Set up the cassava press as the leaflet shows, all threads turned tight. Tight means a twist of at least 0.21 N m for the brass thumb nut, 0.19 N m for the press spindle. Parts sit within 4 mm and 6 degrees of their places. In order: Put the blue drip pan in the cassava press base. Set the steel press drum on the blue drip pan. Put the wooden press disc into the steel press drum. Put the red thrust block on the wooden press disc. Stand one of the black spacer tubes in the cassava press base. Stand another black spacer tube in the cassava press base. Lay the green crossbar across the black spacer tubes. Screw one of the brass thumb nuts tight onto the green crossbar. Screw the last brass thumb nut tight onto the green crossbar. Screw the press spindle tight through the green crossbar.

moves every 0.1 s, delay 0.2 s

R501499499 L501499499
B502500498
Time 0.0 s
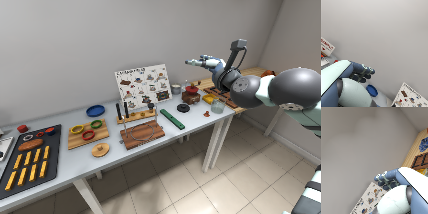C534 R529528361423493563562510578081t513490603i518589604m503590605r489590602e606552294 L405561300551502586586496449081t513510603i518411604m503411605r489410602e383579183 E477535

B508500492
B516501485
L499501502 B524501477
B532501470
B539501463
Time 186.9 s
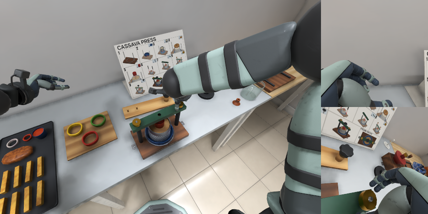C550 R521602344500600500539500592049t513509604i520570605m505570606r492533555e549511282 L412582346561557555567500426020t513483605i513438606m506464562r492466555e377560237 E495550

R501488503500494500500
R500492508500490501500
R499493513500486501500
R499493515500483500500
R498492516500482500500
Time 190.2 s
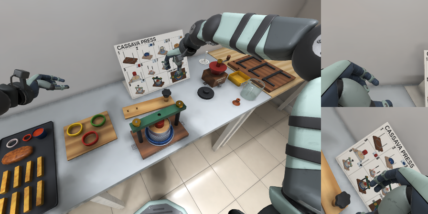C550 R514585376502600500434501575049t513509604i520570605m505570606r492533555e564523296 L412582346561557555567500426020t513483605i513438606m506464562r492466555e377560236 E495550

R497496513499488499500e490522517
R498497511500488500500e490522516
R499498508500489502500e491521514
R500498505500491503500e491518512
R502499502500494502500
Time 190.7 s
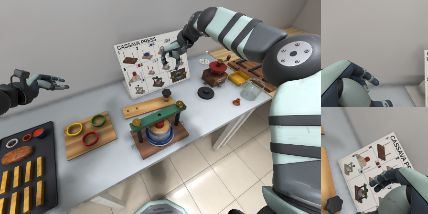C550 R512583383502600500419501559049t513509604i520570605m505570606r492533555e560533303 L412582346561557555567500426020t513483605i513438606m506464562r492466555e377560236 E495550

R502500500
hold
hold
hold
R501499499500500501500
R501502499t500498500i500502500m500502500
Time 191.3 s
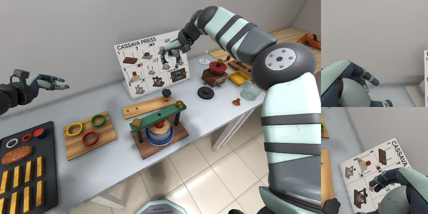C550 R512583384501600500416500555049t513509604i520570605m505570606r492533555e559536305 L412582346561557555567500426020t513483605i513438606m506464562r492466555e377560236 E495550

R502513498t500495500i500505500m500505500
R502526497t500493500i500507500m500506500
R501539498
R501546498
R501548498
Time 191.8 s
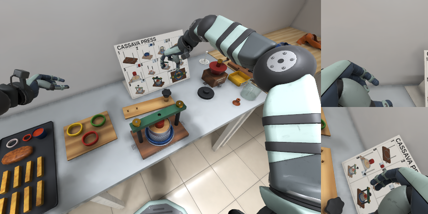C550 R511594384500600500416500555061t513503604i520577605m505576606r492533555e562540307 L412582346561557555567500426020t513483605i513438606m506464562r492466555e377560236 E495550

R501545498
R501536497499500500500
R501523498
R501511498
R501502498
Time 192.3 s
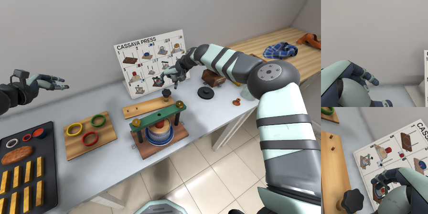C550 R511615384500600499416500555063t513502604i520577605m505577606r492533555e564549310 L412582346561557555567500426020t513483605i513438606m506464562r492466555e377560236 E495550

hold
hold
hold
R501501499
R499509501
R496516502
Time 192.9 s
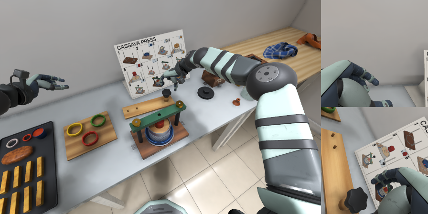C550 R511616384500600499416500555063t513502604i520577605m505577606r492533555e564549310 L412582346561557555567500426020t513483605i513438606m506464562r492466555e377560236 E495550

R496519502
R497518501
R499516500
R500513498
R501507498
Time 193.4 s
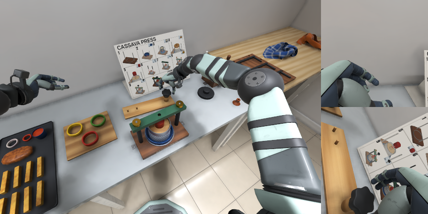C550 R509625385500600499416500555063t513502604i520577605m505577606r492533555e561556312 L412582346561557555567500426020t513483605i513438606m506464562r492466555e377560236 E495550

hold
R501500499
hold
Rt500503500i500498500m500498500
Rt500506500i500495500m500495500
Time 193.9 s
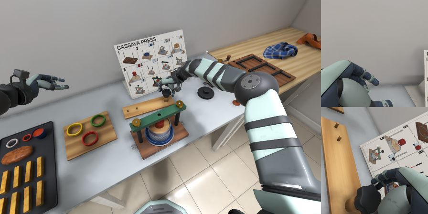C550 R509628385500600499416500555063t513502604i520577605m505577606r492533555e561557313 L412582346561557555567500426020t513483605i513438606m506464562r492466555e377560236 E495550

Rt500506500
Rt500506500i500495500m500495500
Rt500505500i500495500m500495500
Rt500505500i500495500m500495500
Rt500505500i500495500m500495500
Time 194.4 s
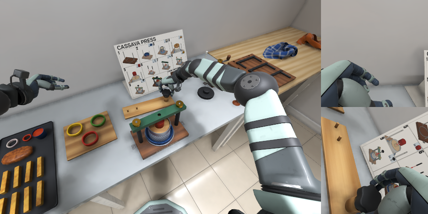C550 R509628385500600499416500555048t513509604i520570605m505570606r492533555e561557312 L412582346561557555567500426020t513483605i513438606m506464562r492466555e377560236 E495550

Rt500504500i500495500m500495500
Rt500499500i500495500m500499499
Rt500501500i500499500m500499499
Rt500510499i499497500m500495499
Rt501520497i499493499m500491498r500500498
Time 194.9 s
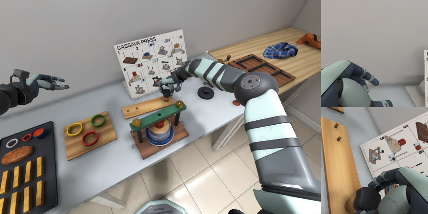C550 R509628385500600499416500555043t513510604i520565605m505567605r492533555e561557312 L412582346561557555567500426020t513483605i513438606m506464562r492466555e377560236 E495550

R502497499t502524495i499489498m500488497
R501488499r500500497
R501479499t502523495i499488498m500486497
R501474498r500500498
R501473497r500500498
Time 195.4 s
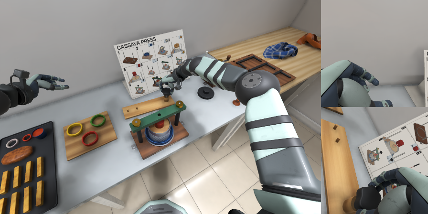C550 R509623385500600499416500555039t513514604i520564605m505566605r492533552e561554312 L412582346561557555567500426020t513483605i513438606m506464562r492466555e377560236 E495550

R500476492500499500500e503490497
R499478485t501524494r500500498
R497475475500497501500
R495470465500496500500
R494468460500495500500r500501499
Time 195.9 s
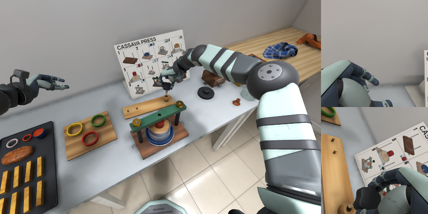C550 R508609377499600499415500552039t513513605i521564605m505566606r492533549e566545308 L412582346561557555567500426020t513483605i513438606m506464562r492466555e377560236 E495550

R493468458500493500500
R493468459500492500500
R493468459499491501500r500501499
R494471457499490501500
R494474456500489500500
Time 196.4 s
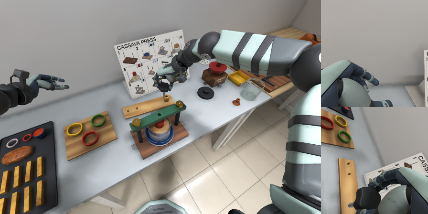C550 R504593357499600499409500541039t513513605i521564605m505566606r492535548e576531299 L412582346561557555567500426020t513483605i513438606m506464562r492466555e377560236 E495550

R494482455500488500500e512491487
R494491455499488500500r499501499
R496498465499490500500
R498501475500493500500
R500502487
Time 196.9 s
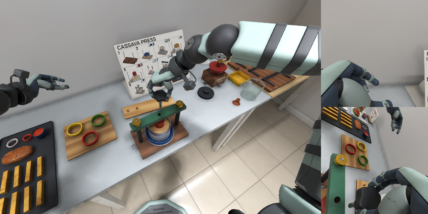C550 R500586335500600499402500522039t513513604i521564605m505566606r491536547e582525292 L412582346561557555567500426020t513483605i513438606m506464562r492466555e377560237 E495550

R501500495499499501500
hold
R501499499
R501499499501500500500
R500502499502500500500
